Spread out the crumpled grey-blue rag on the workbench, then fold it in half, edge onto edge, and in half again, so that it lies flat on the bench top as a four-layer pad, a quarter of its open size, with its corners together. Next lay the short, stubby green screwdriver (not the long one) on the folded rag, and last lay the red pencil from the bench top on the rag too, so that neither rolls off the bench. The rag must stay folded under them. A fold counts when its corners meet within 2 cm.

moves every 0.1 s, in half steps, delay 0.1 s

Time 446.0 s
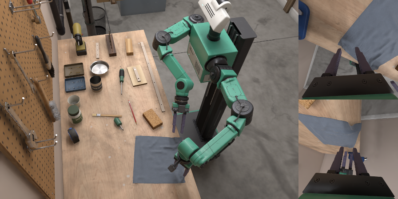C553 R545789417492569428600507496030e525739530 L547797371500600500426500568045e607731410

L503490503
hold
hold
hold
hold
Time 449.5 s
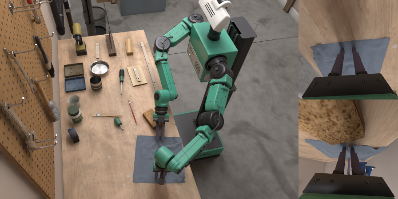C553 R524811416499572430600500499014e526749530 L524812368500600500400500501015e580755414

R499506501500496500493 L500506500500496500492
R499506501503498500493 L500506500501496499492
R499506501503498500500 L501506501501498499495
R500506503503500500495
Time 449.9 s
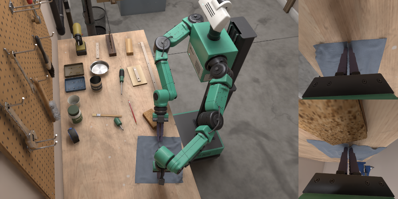C553 R524811416501571430600500501005e526749530 L523812368500600500400500498002e579755414

L501506501500502500500
R500506503501504499500
R500504503e501496496 L501504501500502500500
R500498503501504501500 L501498501500504500500
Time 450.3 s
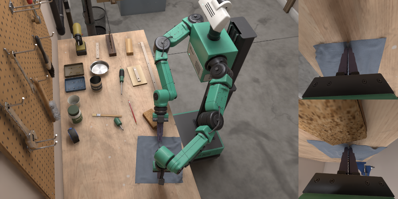C553 R524811416500571430600500500002e526749530 L523812368500600500400500499002e580755414

R501492501501504501500 L501492501
R501492501 L503492503500502500500
R502494504
hold
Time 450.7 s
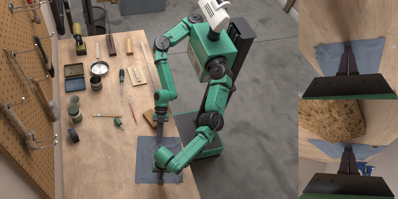C553 R524811416499572430600500498002e525747530 L523812368500600500400500501002e580755414

L503496503
hold
hold
R503488503 L502486504
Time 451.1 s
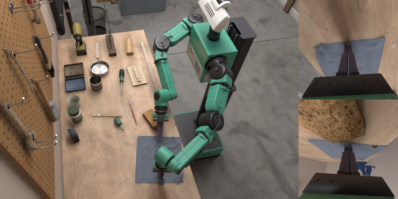C553 R524810416499572430600500498002e525747530 L523812368500600500400500502002e580755414

R503474503 L502472504499500504500
R502460504 L502458504500500508500
R503446503 L504446504500500508500
R502432504 L502428504500500511500
